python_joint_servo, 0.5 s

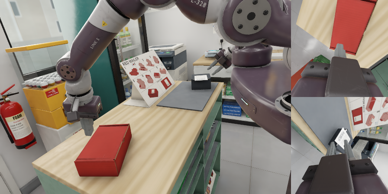R joints 100 16 36 127 -71 -46 -87, 158 -497 146, 62 -37 -69, 58 -37 72, 30. L joints -2 61 -13 79 16 42 -93, 617 123 150, 18 -19 -97, -98 -10 -16, 0. Torso joints 785. Base. Camera 304 557 432, 23 -90 -37, -97 -19 -14
right.servo_j([1.753, 0.279, 0.626, 2.221, -1.236, -0.800, -1.524])
right.gripper.move(0.030)
left.servo_j([-0.043, 1.066, -0.222, 1.386, 0.275, 0.737, -1.629])
left.gripper.move(0.000)
torso.move(0.785)
base.move(0.000, 0.000, 0.000)

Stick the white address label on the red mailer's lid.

right.servo_j([1.759, 0.282, 0.620, 2.206, -1.225, -0.780, -1.521])
left.servo_j([-0.044, 1.065, -0.222, 1.388, 0.275, 0.735, -1.628])
